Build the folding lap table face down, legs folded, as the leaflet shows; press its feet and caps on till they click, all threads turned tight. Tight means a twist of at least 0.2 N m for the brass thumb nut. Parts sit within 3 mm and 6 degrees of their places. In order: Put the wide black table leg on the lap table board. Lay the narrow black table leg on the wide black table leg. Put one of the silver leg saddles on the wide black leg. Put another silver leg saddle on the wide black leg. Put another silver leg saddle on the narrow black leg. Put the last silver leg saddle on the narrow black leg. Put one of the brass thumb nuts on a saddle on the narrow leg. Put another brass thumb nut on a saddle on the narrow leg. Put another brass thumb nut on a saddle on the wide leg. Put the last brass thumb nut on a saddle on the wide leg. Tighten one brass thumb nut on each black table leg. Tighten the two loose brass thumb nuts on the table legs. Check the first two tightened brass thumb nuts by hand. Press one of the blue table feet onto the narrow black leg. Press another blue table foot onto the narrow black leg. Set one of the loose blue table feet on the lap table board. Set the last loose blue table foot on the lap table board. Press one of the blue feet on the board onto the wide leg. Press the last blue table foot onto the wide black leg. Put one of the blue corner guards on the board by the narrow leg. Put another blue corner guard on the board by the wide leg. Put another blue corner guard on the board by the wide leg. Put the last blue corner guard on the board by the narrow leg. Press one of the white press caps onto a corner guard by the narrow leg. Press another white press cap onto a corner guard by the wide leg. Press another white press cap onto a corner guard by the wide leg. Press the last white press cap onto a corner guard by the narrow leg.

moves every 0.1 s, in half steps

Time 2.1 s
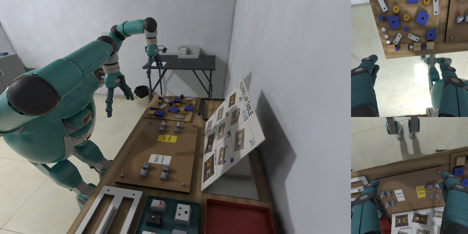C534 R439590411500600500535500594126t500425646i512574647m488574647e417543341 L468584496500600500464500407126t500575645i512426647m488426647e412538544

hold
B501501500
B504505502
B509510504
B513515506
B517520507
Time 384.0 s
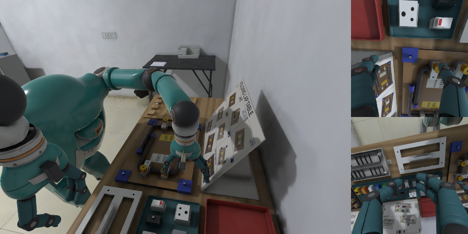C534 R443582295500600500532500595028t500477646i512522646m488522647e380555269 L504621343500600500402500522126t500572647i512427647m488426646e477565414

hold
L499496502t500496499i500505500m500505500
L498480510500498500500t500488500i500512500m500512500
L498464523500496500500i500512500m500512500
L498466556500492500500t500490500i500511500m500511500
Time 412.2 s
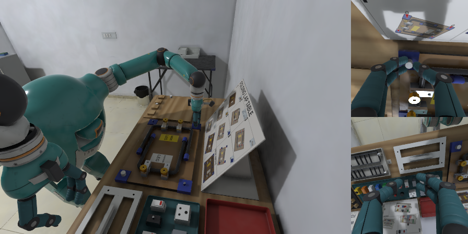C534 R443582295500600500532500595028t500477646i512522646m488522647e380555269 L522632431500600500479500402011t500516645i512489647m488487647e481563493

Lt500504499i500496499m500497499
Lt500504500i500492500m500493500
Lt500502501
Lm500496500
Lt500500501i500498500m500499500
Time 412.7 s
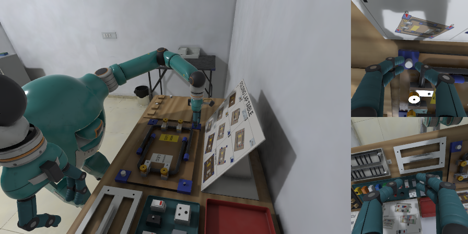C534 R443582295500600500532500595028t500477646i512522646m488522647e380555269 L522632431500600500479500402022t500520645i512481646m488481647e481563493

L499504502
hold
hold
hold
L498478499t500509500i500492500m500492500
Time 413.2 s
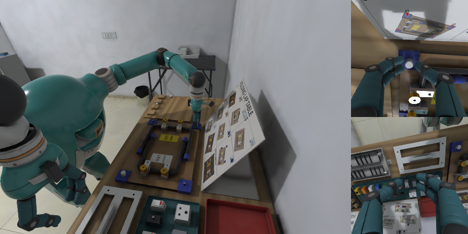C534 R443582295500600500532500595028t500477646i512522646m488522647e380555269 L522632431500600500479500402022t500520646i512481646m488481647e481563493

L497454503500502500500t500517500i500484500m500483500
L488436512500508500500t500518500i500482500m500482500
L477434527500520500500e477470527
L460452550500536500500
L442478570501550503500
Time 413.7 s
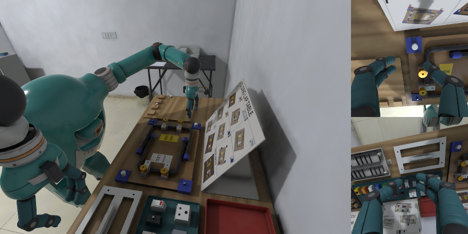C534 R443583295500600500532500595028t500477646i512522646m488522647e380555269 L515618439501600500460500408059t500538646i512462646m488463647e476557500

L433494579501558503500i500499500
L431498583500560500500
L430498585500560500500
L430500585501560503500
L431500583501560503500
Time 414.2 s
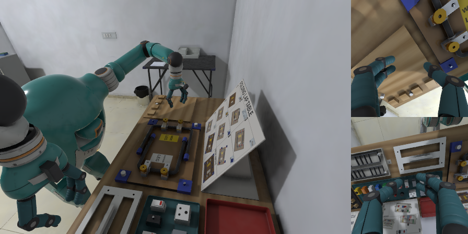C534 R443582295500600500532500595028t500477646i512522646m488522647e380555269 L497617461501600500417500444060t500539646i512462646m488462647e456558521

L429500582501560503500
L429500582499562502500
L429500582499562502500e390512544
L430500585502560501500e387520536
L433504579502558501500e386522529
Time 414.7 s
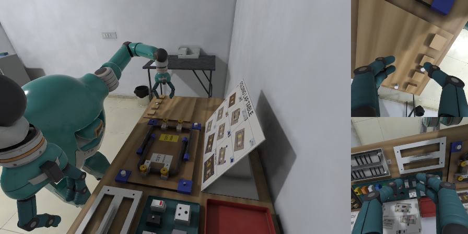C534 R443582295500600500532500595028t500477646i512522646m488522647e380555269 L478617484501600500400501496060t500539646i512462646m488462647e426560534

L442520570501550503500
L456536553499540502500
L474542532502524501500
L490536513502510501500
L499522502
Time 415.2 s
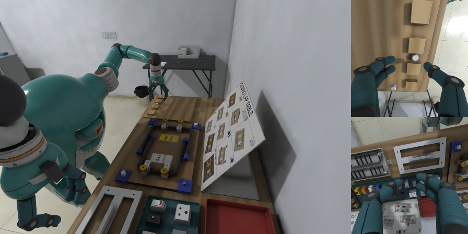C534 R443582295500600500532500595028t500477646i512522646m488522647e380555269 L470626493500600500402500522060t500539646i512462646m488462647e409563536

hold
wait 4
L502498501
hold
hold
hold
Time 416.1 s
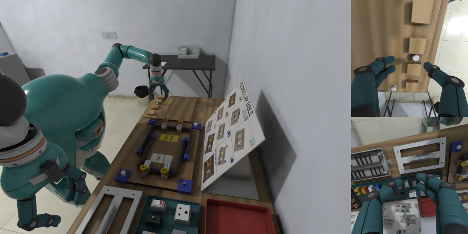C534 R443582295500600500532500595028t500477646i512522646m488522647e380555269 L470626493500600500402500521060t500539646i512462646m488462647e409563536

L501512498
L499526497
L499532497e501504503
L498534499
L498530499
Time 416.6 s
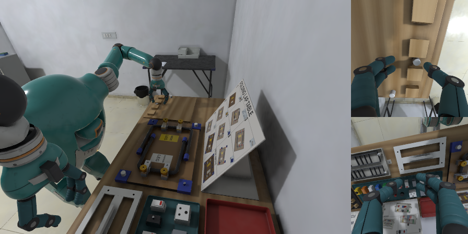C534 R443582295500600500532500595028t500477646i512522646m488522647e380555269 L470632493500600500402500521060t500539646i512462646m488462647e410563536

L498524499
L500512500
hold
hold
hold
L500502500t500495500i500505500m500505500
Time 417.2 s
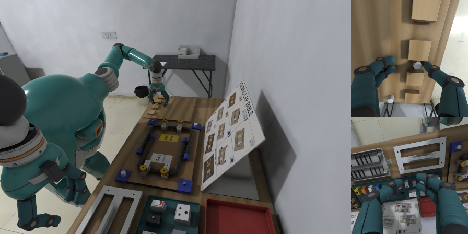C534 R443582295500600500532500595028t500477646i512522646m488522647e380555269 L470635493500600500402500521060t500539646i512462646m488462647e411562536

L499502502
Lt500495500i500505500m500505500
Lt500495500i500505500m500505500
Lt500495500i500505500m500505500
Lt500494500i500505500m500505500
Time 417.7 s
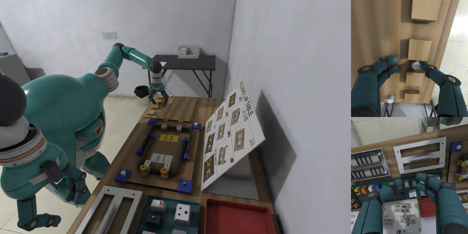C534 R443582295500600500532500595028t500477646i512522646m488522647e380555269 L470636493500600500402500521045t500531646i512469646m488470647e411562536

Lt500494500i500505500m500505500
Lt500494500i500505500m500505500
Lt500494500i500505500m500505500
Lt500494500i500505500m500505500
Lt500494500i500505500m500505500
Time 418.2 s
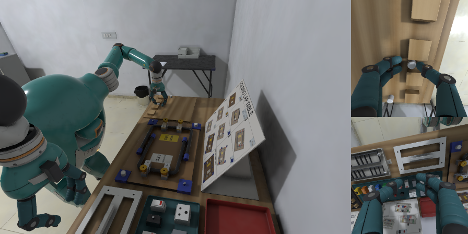C534 R443582295500600500532500595028t500477646i512522646m488522647e380555269 L470636493500600500402500521029t500522646i512476646m488477647e411562536

Lt500494500i500505500m500505500
Lt500494500i500505500m500505500
Lt500494500i500505500m500505500
Lt500494500i500505500m500505500
Lt500494500i500505500m500505500
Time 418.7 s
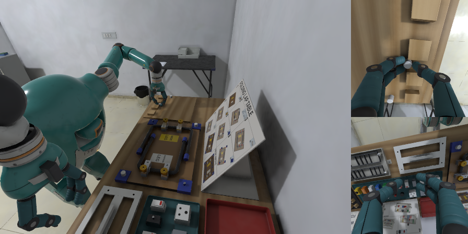C534 R443582295500600500532500595028t500477646i512522646m488522647e380555269 L470636493500600500402500521013t500513646i512483647m488484647e411562536

Lt500494500i500505500m500505500
Lt500499500i500500499m500505500
Lt500497498i500502499m500502499
Lt500494497i500504498m500504498
Lt500491496i500506498
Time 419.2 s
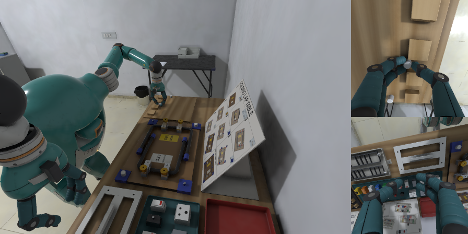C534 R443582295500600500532500595028t500477646i512522646m488522647e380555269 L470636493500600500402500521009t500511646i512484646m488486647e411562536

Lt500494498i500505499
hold
hold
L498480499
L498458499m500505498
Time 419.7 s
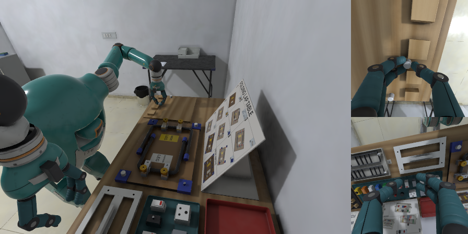C534 R443582295500600500532500595028t500477646i512522646m488522647e380555269 L469633493500600500402500521009t500511646i512484647m488486647e410562536

L498438499t500494497i500505498e490508502
L501426498e494510504
L501420498t500493497i500506498e502504501
L500424500m500505498e506502501
L500442500t500492497
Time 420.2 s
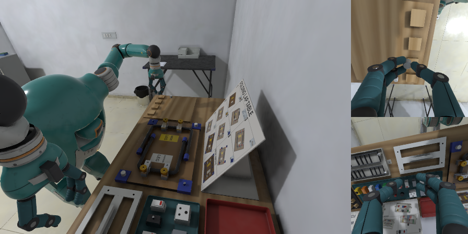C534 R443582295500600500532500595028t500477646i512522646m488522647e380555269 L470613493500600500402500521008t500511645i512485646m488486646e409564537

L500462500499500502500i500506498
L501482498
hold
L500500500
hold
B499501501
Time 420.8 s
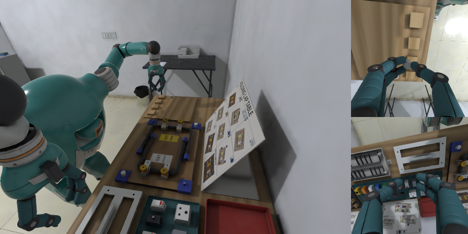C534 R443582295500600500532500595028t500477646i512522646m488522647e380555269 L469610493500600500402500521008t500510645i512485646m488486646e410563537

B495505511
B488512525
B483517535
B484516533
B491509519
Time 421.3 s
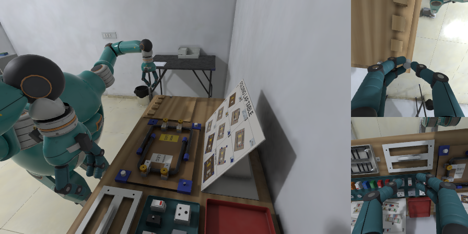C534 R449582312500600500522500597028t500477646i512522646m488522647e388555277 L456610511500600500401500512008t500510645i512485646m488486646e395563547

hold
hold
hold
hold
hold
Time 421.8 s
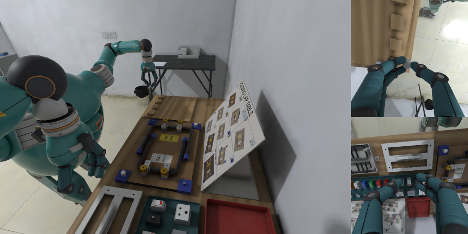C534 R449582311500600500522500597028t500477646i512522646m488522647e389555278 L456610510500600500401500512008t500510645i512485646m488486646e393563548

hold
hold
hold
L501480489500504500500
L504464473500512500500
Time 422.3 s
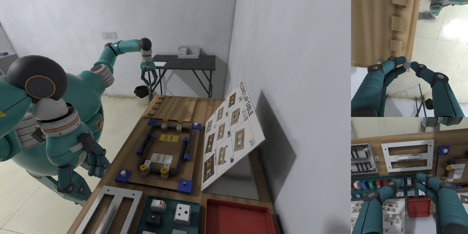C534 R449582311500600500522500597028t500477646i512522646m488522647e389555278 L456607508500600500401500514008t500510645i512485646m488486646e394563548

L510476441500528500500
L514500412500540500500
L514516397500548500500
L516520393499550502500
L516522393499550502500
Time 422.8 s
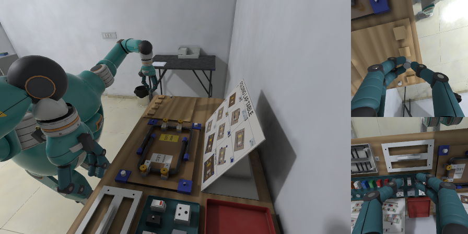C534 R449582311500600500522500597028t500477646i512522646m488522647e389555278 L460609484499600501414499551008t500510645i512485646m488486646e415559546

L516524393498550499500
L514524392498550499500
L514524392498548499500e616486439
L515526395498548499500e609488429
L514528401498546499500e598494424
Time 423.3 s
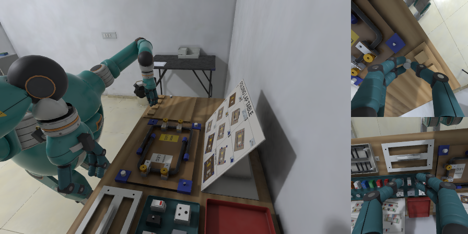C534 R449582311500600500522500597028t500477646i512522646m488522647e389555278 L463615455500600501446499584008t500510645i512485646m488486646e447555531

L511544424499536502500
L507556446498524499500
L504552473498514499500t500494498i500507498m500506498
L500540491
L501522498
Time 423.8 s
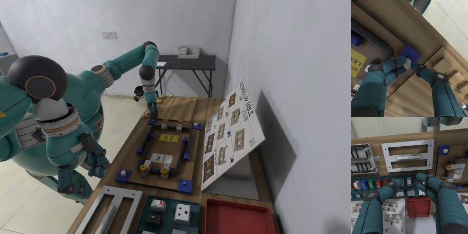C534 R449582311500600500522500597028t500477646i512522646m488522647e389555278 L464627445499600501461499592008t500511646i512485646m488486646e461559519

hold
hold
hold
L496508500
L494518499
L496518498
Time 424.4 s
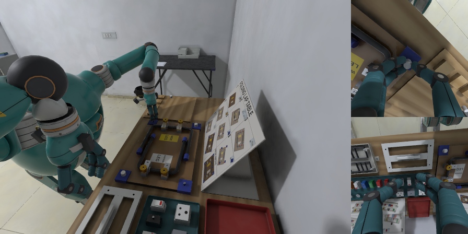C534 R449582311500600500522500597028t500477646i512522646m488522647e389555278 L464630445499600500461500592008t500511646i512485646m488486646e462560519

L498514499
hold
hold
L500500500
hold
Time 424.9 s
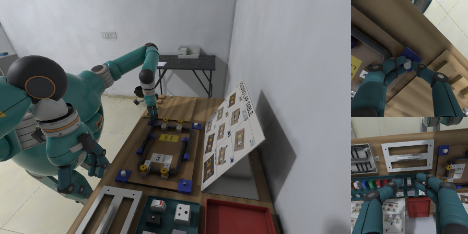C534 R449582311500600500522500597028t500477646i512522646m488522647e389555278 L463631445499600500461500592008t500511646i512485646m488486646e462561519

L500502500t500490496i500508497m500506498
L500506500t500483492i500513495m500512496
L498512499t500478488i500518492m500517493
L498516499
L498516499i500519492m500517493
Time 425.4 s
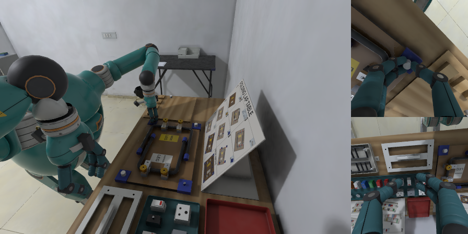C534 R449582311500600500522500597028t500477646i512522646m488522647e389555278 L463633445500600500461500592005t500509645i512486646m488488646e462562519

L498518499t500479489
L498520499
Lt500479488i500517493
L498520499
hold
L498520499
L498518499
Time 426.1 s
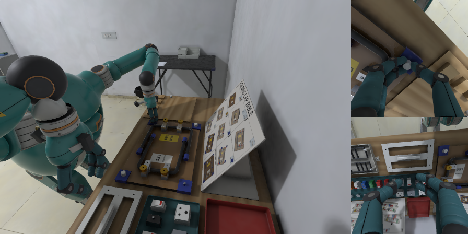C534 R449582311500600500522500597028t500477646i512522646m488522647e389555278 L463633445500600500461500592005t500509644i512487645m488489645e462562519

L498510499e502498495
L498500499e500490496
L498490499e498492499
L498484499
L498488499
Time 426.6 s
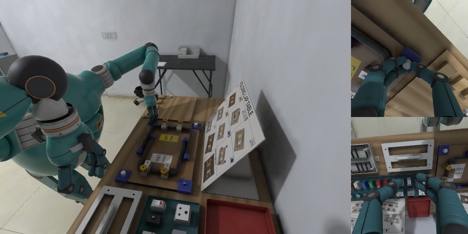C534 R449582311500600500522500597028t500477646i512522646m488522647e389555278 L463631445499600500461500592005t500509644i512486646m488488646e462560519

hold
hold
L498494499t500481491i500516494m500514494
L498488499t500484493i500513495m500512495
L500486500t500487495i500511496m500510496
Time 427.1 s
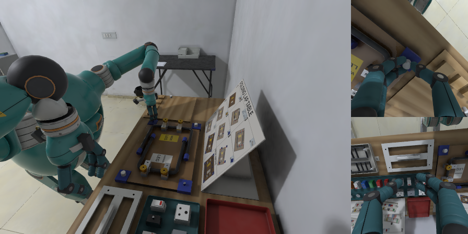C534 R449582311500600500522500597028t500477646i512522646m488522647e389555278 L463630445499600500461500592005t500509645i512486646m488488646e462560519

L500488500t500489495i500510496m500508497
Lt500490496i500509497m500507498
L500498500t500491496i500508497m500506498
hold
Lt500492497m500506498
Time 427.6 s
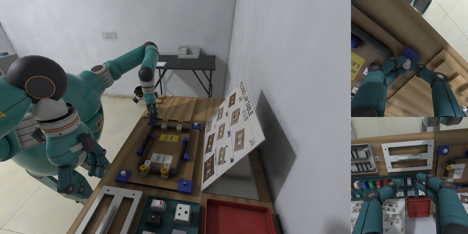C534 R449582311500600500522500597028t500477646i512522646m488522647e389555278 L463628445499600500461500592006t500510645i512485646m488488646e461559519

Li500507498m500505498
hold
hold
L502508501
L501516503t500493497
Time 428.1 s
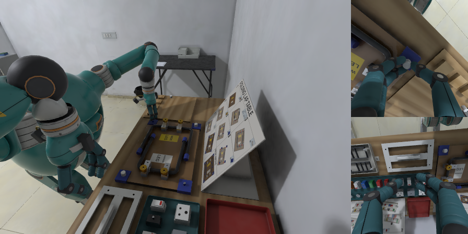C534 R449582311500600500522500597028t500477646i512522646m488522647e389555278 L463630445499600500461500592007t500510645i512485647m488488646e461559519

L501516503
L500512500
L500506500
hold
hold
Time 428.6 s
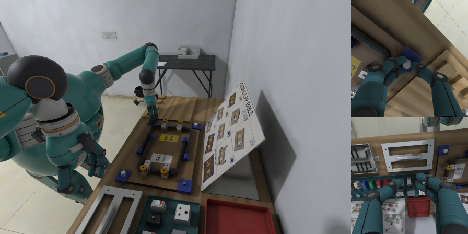C534 R449582311500600500522500597028t500477646i512522646m488522647e389555278 L463632445499600500461500592007t500510645i512485647m488488646e462561519

L500504500
L500508500m500504499
hold
hold
L498502499
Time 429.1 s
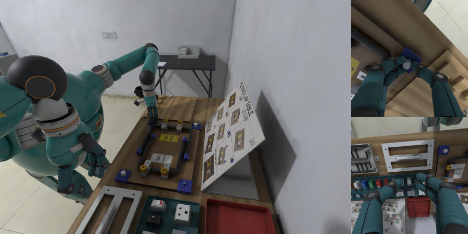C534 R449582311500600500522500597028t500477646i512522646m488522647e389555278 L463633445499600500461500592007t500510645i512485647m488487646e462561519

hold
Lt500495498i500506498m500503499
L500500500t500498499i500502499m500501499
Lt500501500i500499500m500499500
Lt500502500i500498500m500498500
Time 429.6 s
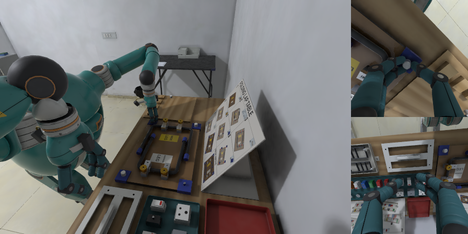C534 R449582311500600500522500597028t500477646i512522646m488522647e389555278 L463633445499600500461500592009t500511646i512483647m488486646e462561519

Lt500503500i500497500m500496500
Lt500503500i500497500
hold
Li500501500
Lt500503500i500503500m500501500
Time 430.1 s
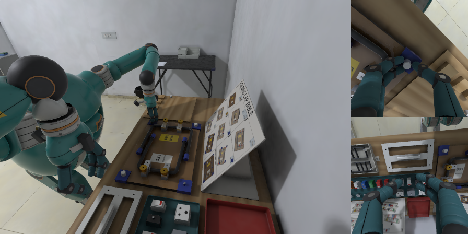C534 R449582311500600500522500597028t500477646i512522646m488522647e389555278 L463633445499600500461500592015t500514646i512481647m488483646e462561519

hold
L500498500
L500490500
L499484497
L499482497
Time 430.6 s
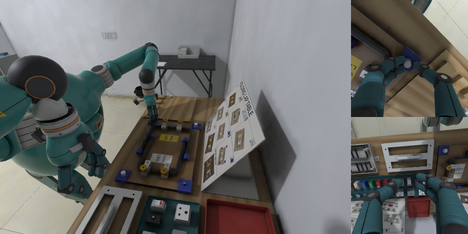C534 R449582311500600500522500597028t500477646i512522646m488522647e389555278 L463630445499600500461500592016t500517646i512483647m488484646e462560519

L499484497
L501490498
L500496500
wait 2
Lt500495500i500505500m500503501
Li500506500m500504501
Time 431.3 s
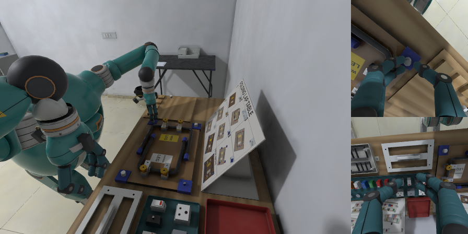C534 R449582311500600500522500597028t500477646i512522646m488522647e389555278 L463629445499600500461500592015t500516646i512484647m488484647e462560519

Lt500495500i500506500m500505500
Lt500495500i500506500m500506500
Lt500495500i500506500m500506500
Lt500495500i500506500m500506500
Lt500499499i500502499m500502499
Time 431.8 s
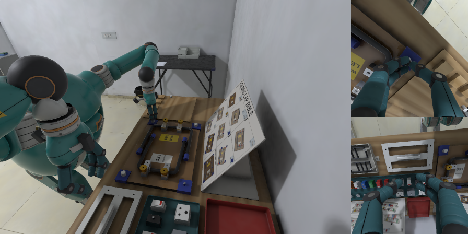C534 R449582311500600500522500597028t500477646i512522646m488522647e389555278 L463629445499600500461500592000t500508646i512493647m488492647e462560519

Lt500493497i500506497m500506497
L500502500t500486493i500512495m500512495
L500508500t500479489i500517492m500517492
L500514500t500483490i500514493m500514493
L500516500t500490495i500509496m500508497
